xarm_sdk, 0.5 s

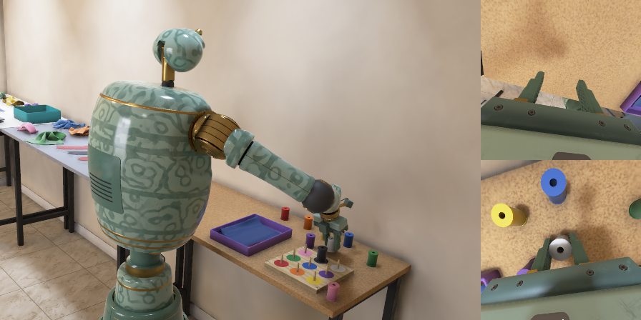R 549 -333 11, 33 0 -94, 0 -100 0, 32. L 395 332 156, 1 -1 -100, 10 -100 1, 60. Base. Camera -836 -1204 754, 69 67 -28, 71 -70 8
right.set_servo_cartesian([549.2, -332.7, 11.4, 180.0, -19.1, -0.1])
right.set_gripper_position(248)
left.set_servo_cartesian([395.4, 331.9, 156.4, 179.4, -0.3, 5.5])
left.set_gripper_position(465)
base.move(0.0, 0.0, 0.0)

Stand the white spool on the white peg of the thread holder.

right.set_servo_cartesian([537.5, -345.2, 66.9, 179.9, -19.1, -0.2])
right.set_gripper_position(210)
left.set_servo_cartesian([395.4, 332.1, 156.4, 179.4, -0.3, 5.5])
